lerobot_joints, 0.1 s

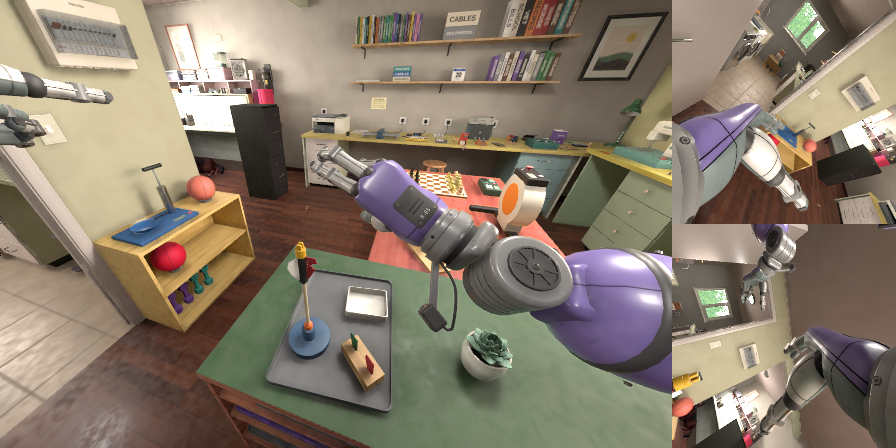R joints 101 51 -77 130 -38 -23 79, 495 37 1176, 79 57 -22, -20 58 79, 96, tips 15 -12 123, 24 105 124, 6 106 125, -10 40 66. L joints 45 123 11 137 -118 86 6, 445 390 1286, 97 9 -24, 15 -96 24, 96, tips 15 12 123, 24 -105 124, 6 -106 125, -10 -40 66. Torso joints 409. Base. Camera 183 11 1312, 84 11 -53, 13 -99 0
{"right_j1.pos": 101.2, "right_j2.pos": 51.0, "right_j3.pos": -76.9, "right_j4.pos": 130.5, "right_j5.pos": -37.7, "right_j6.pos": -22.6, "right_j7.pos": 78.6, "right_grip.pos": 100, "right_thumb_x.pos": 15.0, "right_thumb_y.pos": -12.3, "right_thumb_z.pos": 123.0, "right_index_x.pos": 23.7, "right_index_y.pos": 105.4, "right_index_z.pos": 124.3, "right_middle_x.pos": 6.1, "right_middle_y.pos": 106.3, "right_middle_z.pos": 125.3, "right_ring_x.pos": -10.1, "right_ring_y.pos": 40.4, "right_ring_z.pos": 66.1, "left_j1.pos": 45.0, "left_j2.pos": 122.7, "left_j3.pos": 11.4, "left_j4.pos": 137.0, "left_j5.pos": -117.6, "left_j6.pos": 86.1, "left_j7.pos": 6.0, "left_grip.pos": 100, "left_thumb_x.pos": 15.0, "left_thumb_y.pos": 12.3, "left_thumb_z.pos": 123.0, "left_index_x.pos": 23.7, "left_index_y.pos": -105.4, "left_index_z.pos": 124.3, "left_middle_x.pos": 5.9, "left_middle_y.pos": -106.1, "left_middle_z.pos": 125.3, "left_ring_x.pos": -9.7, "left_ring_y.pos": -40.5, "left_ring_z.pos": 66.0, "t1.pos": 409.5, "forward.pos": 0.0, "left.pos": 0.0, "turn_left.pos": 0.0}

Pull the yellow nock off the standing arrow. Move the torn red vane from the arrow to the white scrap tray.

{"right_j1.pos": 103.1, "right_j2.pos": 52.0, "right_j3.pos": -80.3, "right_j4.pos": 130.6, "right_j5.pos": -35.6, "right_j6.pos": -26.3, "right_j7.pos": 86.4, "right_grip.pos": 100, "right_thumb_x.pos": 14.9, "right_thumb_y.pos": -12.0, "right_thumb_z.pos": 123.1, "right_index_x.pos": 23.8, "right_index_y.pos": 105.4, "right_index_z.pos": 124.3, "right_middle_x.pos": 5.4, "right_middle_y.pos": 106.3, "right_middle_z.pos": 125.3, "right_ring_x.pos": -10.1, "right_ring_y.pos": 40.3, "right_ring_z.pos": 66.3, "left_j1.pos": 45.0, "left_j2.pos": 122.8, "left_j3.pos": 11.4, "left_j4.pos": 137.0, "left_j5.pos": -117.6, "left_j6.pos": 86.1, "left_j7.pos": 6.0, "left_grip.pos": 100, "left_thumb_x.pos": 15.0, "left_thumb_y.pos": 12.0, "left_thumb_z.pos": 123.1, "left_index_x.pos": 23.8, "left_index_y.pos": -105.4, "left_index_z.pos": 124.3, "left_middle_x.pos": 5.5, "left_middle_y.pos": -106.2, "left_middle_z.pos": 125.3, "left_ring_x.pos": -9.7, "left_ring_y.pos": -40.5, "left_ring_z.pos": 65.9, "t1.pos": 409.3, "forward.pos": -0.1, "left.pos": -0.1, "turn_left.pos": 0.0}
